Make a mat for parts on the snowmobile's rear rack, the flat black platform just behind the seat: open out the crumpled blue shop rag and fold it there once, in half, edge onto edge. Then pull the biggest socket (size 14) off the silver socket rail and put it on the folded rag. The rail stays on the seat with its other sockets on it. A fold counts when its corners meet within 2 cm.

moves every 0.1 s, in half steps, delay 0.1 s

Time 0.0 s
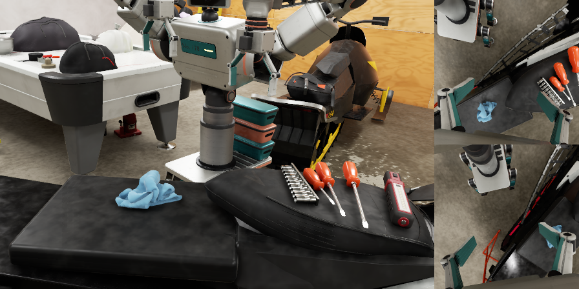C523 R451555578500600500570500429144e399502643 L528571524500600500570500429144e603497561

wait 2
L502500496500500502500
L503500492500500504500
L508500483501500508500
L512502477501500510500e527536491
L513504471501500512500e535548484
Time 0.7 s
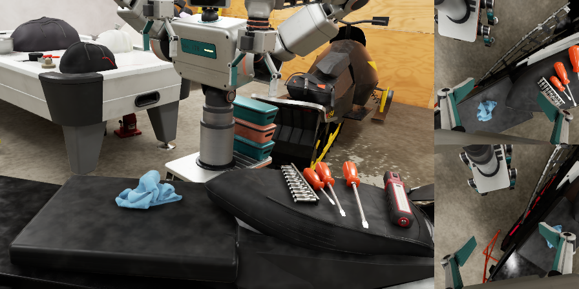C523 R451555578500600500570500429144e399502644 L528571523498600500570502429144e605499561

L515510464501500514500e538558480
L514512458502502518500e542568478
L514518454502502520500e542580474
L511524453502506520500e539590466
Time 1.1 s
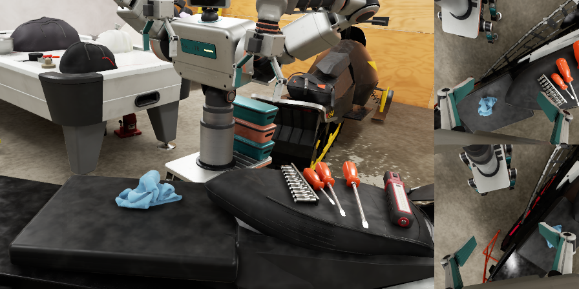C523 R451555578500600500570500429144e399502644 L531572517489599501570508429144e611508558

L505532449502508520500e532598459
L499538448504510520500e523604451
L489544447504512520500e511608445
L477550448502516518500e496606438
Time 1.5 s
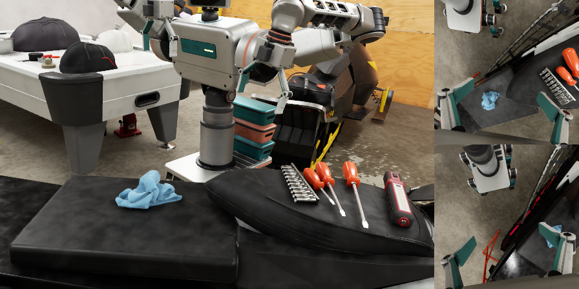C523 R451555578500600500570500429144e399502644 L532576509477597504565518426144e617525552

L463554447502520516500e483606431
L449554451499524512500e468604425
L435554454499526510500e454594422
L423550457495530507500e442584419
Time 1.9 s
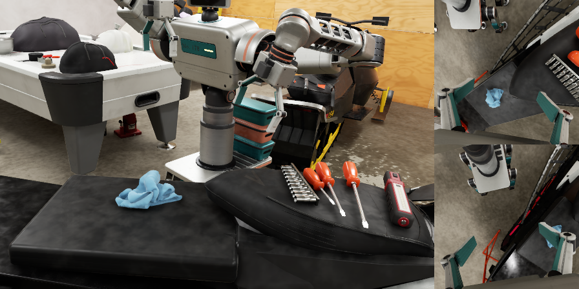C523 R451555578500600500570500429144e399502644 L527585500467594509554526420144e616543541

L412546461492532505500
L404534465490534501500
L401528470488534497500e410536425
L399518472483534496500e403520431
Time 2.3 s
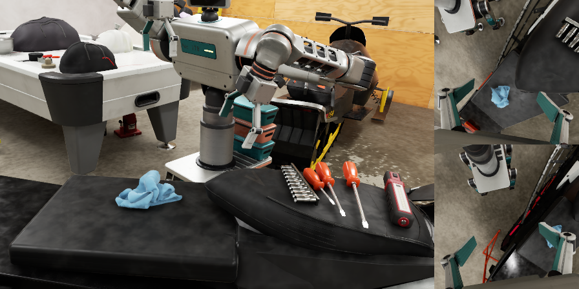C523 R451555578500600500570500429144e399502644 L513593493466593512537525411144e604556527

L397510472479534492500e397502436
L395500474477536490500e394492440
L405492477477532488500e401480452
L415484478477530488500e408472461
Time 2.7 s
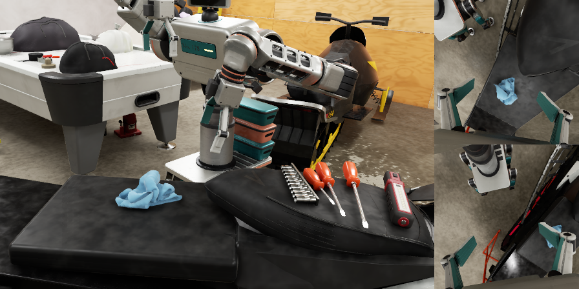C523 R451555578500600500570500429144e399502643 L496596488473596510519515403144e587558515

L426478481475526488500e417466470
L434474482475524488500e425464477
L442474484477520488500e430460483
L452474485479516488500e440464488
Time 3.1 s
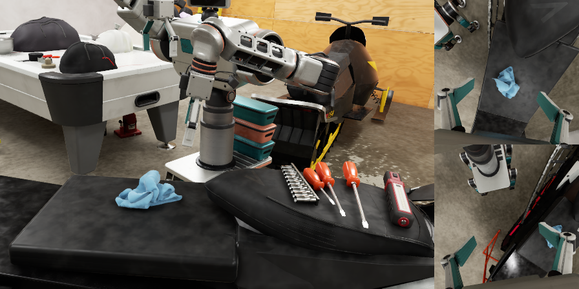C523 R451555578500600500570500429144e399502644 L482592485481598500503501400144e572553509

L461476488481514490500e453468493
L469478489485510493500e463474496
L479484492489508495500e476478498
L487490495494504497500e486488499
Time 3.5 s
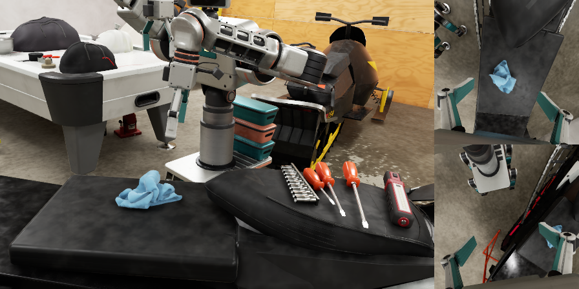C523 R451555578500600500570500429144e399502643 L475588483486599491493490401144e562547508

L494494499496502498500
hold
hold
L500500500
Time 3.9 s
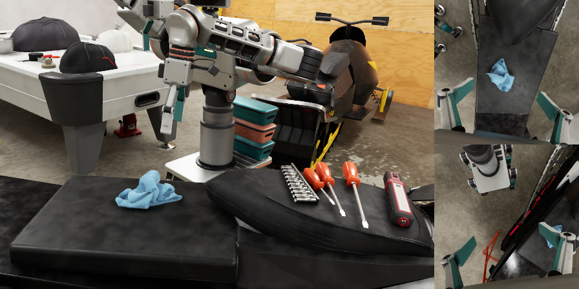C523 R451555578500600500570500429144e399502644 L473587482488599488491487401144e560546508

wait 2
R500506498 L500508498
R498524496502500498500e493518493 L500528498502500498500e497526492
R496546496e482538486 L498552498e494552484
R493566495504500498500e474556478 L498574498504500498500e494572479
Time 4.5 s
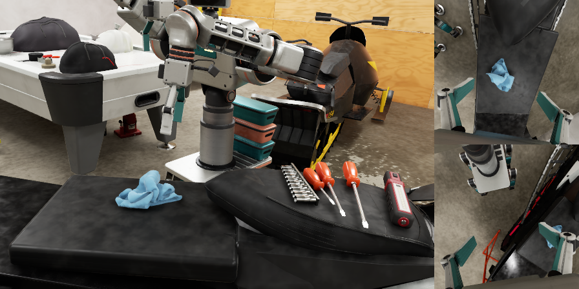C523 R451556578500600500570500429144e399502643 L473588482488599488491487401144e560547507

R493572495502500498500e470562477 L496578496502500498500e498578478
R500562498e474558477 L500564500e498572478
R502554504e474556477 L502552502e500568480
R502546502e478548480 L500542500e502562482
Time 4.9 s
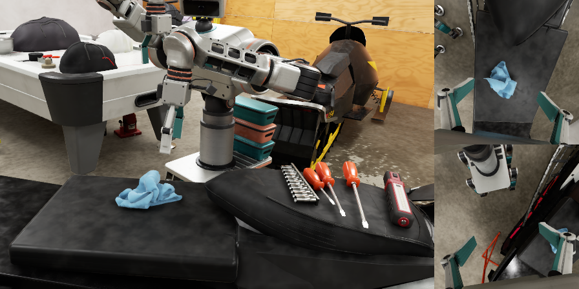C523 R450568577502600502570500429144e394513639 L473601482489599489491488401144e559559504

R502534504498500502500e484540483 L500530500498500502500e502552484
R507514505e493522491 L502506502e503536486
R507500507496500504500 L502492504498500504500
R504496504498500502500 L502490502498500502500
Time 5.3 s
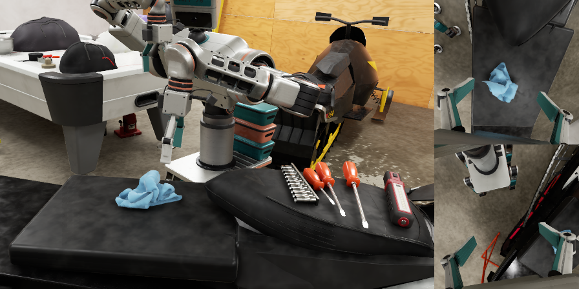C523 R450575577501600501570500429144e391520636 L473607482488599488491487401144e560569501

hold
hold
hold
L498506498
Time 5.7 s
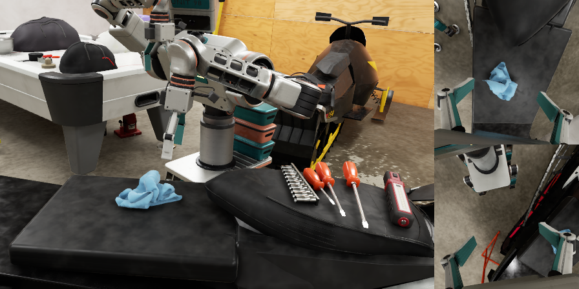C523 R451574578500600500570500429144e392519637 L473605482487598487492486401144e560569501

R499506486500508496490 L500502500500500500472
R494522456497530488500
R486540423496552478479 L500502500500500500460
R480550401495566472500 L498504498502500500460
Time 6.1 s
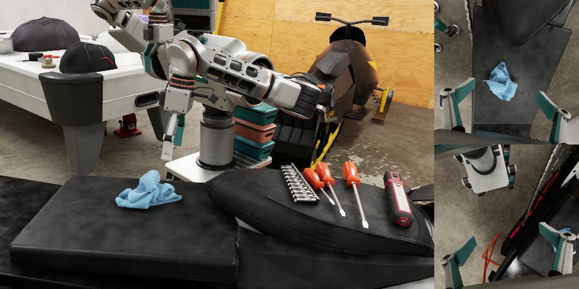C523 R451575576502600499566498425144e391521636 L473605482487598487492486401132e560569501

R482550395493572471483 L500502498502500500460
R482550395491572471500 L500498500500500500468
R483550395491574471491
R479552394491572471500
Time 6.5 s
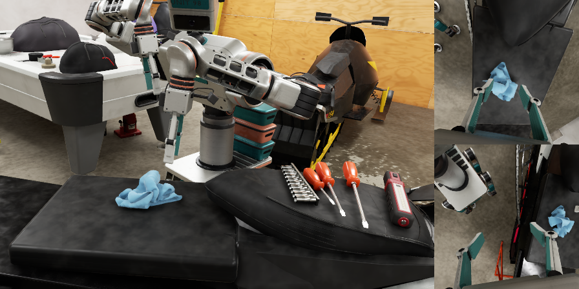C523 R448583559517598493531488406112e386533629 L473605482487598488492487401060e560569501

R479552394493572471490
R481550393491572471500
R481550393491574471490
R481550393491574471500
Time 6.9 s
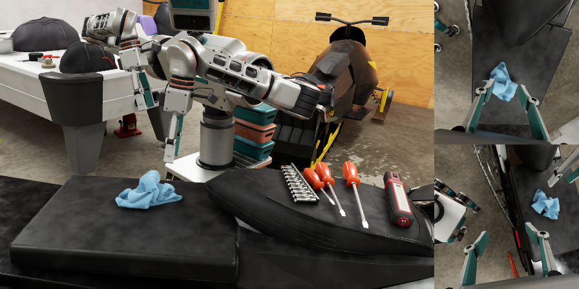C523 R445592541527594480486483402092e383545625 L473605482487598488492486401060e560569500

R479550394491572471490
R479550394491572473500
R479550394491572473491
R479550394491574473500
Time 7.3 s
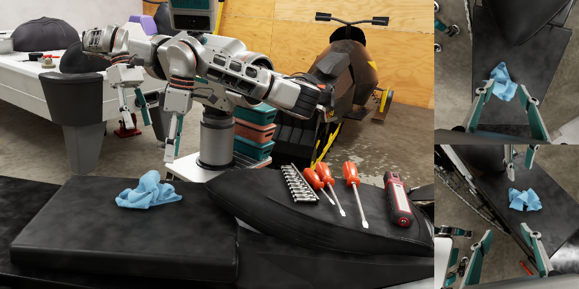C523 R441600523530588464445485418070e382556620 L473606482487598488492486401060e560569500

R479550394491574471490
R479550394491574471500
R483542405491564475500
R488528439492542485500
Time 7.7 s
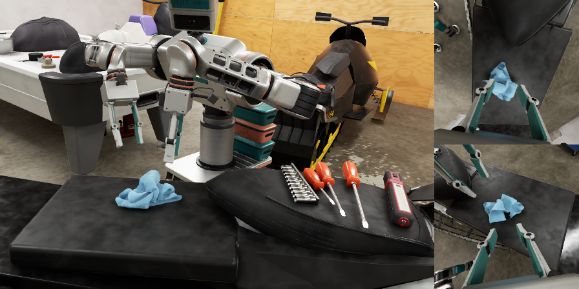C523 R438609505525582448414495449050e387566615 L473606482487598488492486401060e560569500

R493510471
hold
hold
hold
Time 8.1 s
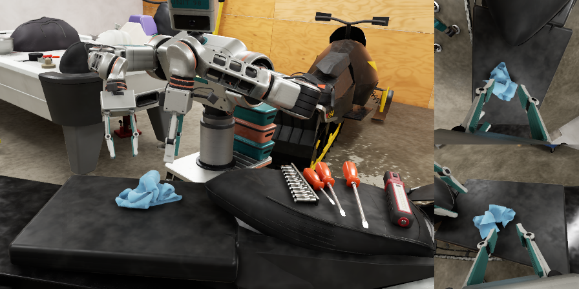C523 R436612497521579442406500466050e390569613 L473605482487598488492486401060e560569501

R500502500500500500500
R500500500
L499506506500490504496
L492520523501462514500
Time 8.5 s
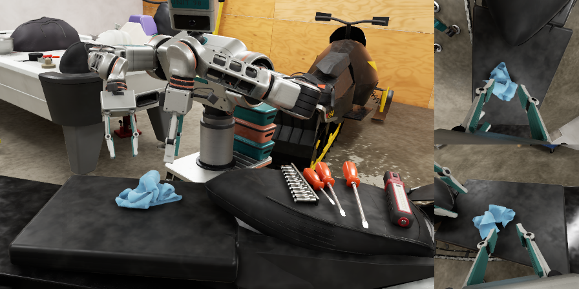C523 R436613497521578442406500466050e390569613 L473606482487598488492487401060e560569500

L486534540503434526493
L481542548503416534500
L481544552506412536496
L481544552506412538500
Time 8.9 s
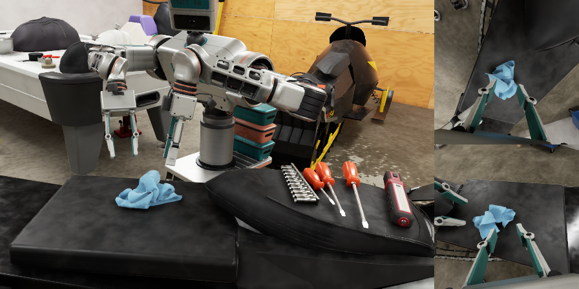C523 R436613497521579442406500466050e390569613 L471611488479596482530489405049e565571502

L481544552506410538496
L481544552506410538500
L479544552506410538495
L481544552506410538500
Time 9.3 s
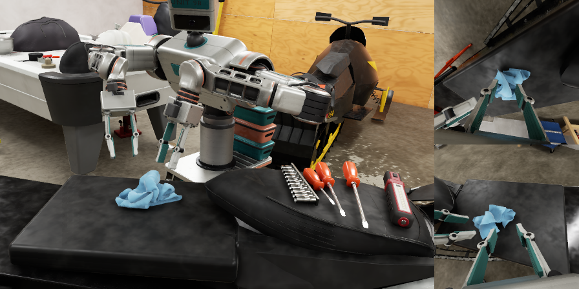C523 R436612497521579442406500466050e390569613 L467619497471591471575503434041e569574503

L482540546505420532500
L489524529504448522500
hold
L500502502500492504500
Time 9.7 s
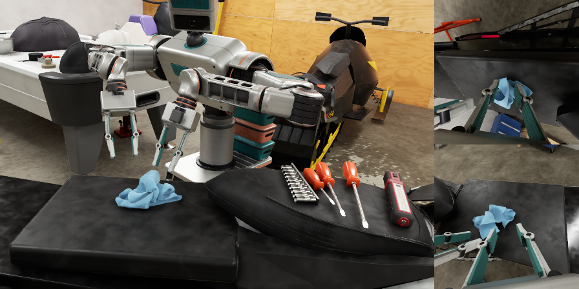C523 R436613497521579442406500466050e390569613 L465624504470587461593518469040e564575501

hold
hold
hold
L491528487
L481554476
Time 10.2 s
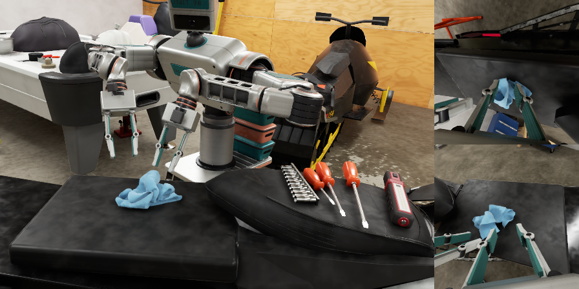C523 R436613497521579442406500466050e390569613 L465625504470587460594519471040e563575501

L479566470
L481556474500500500475
L488532485
hold
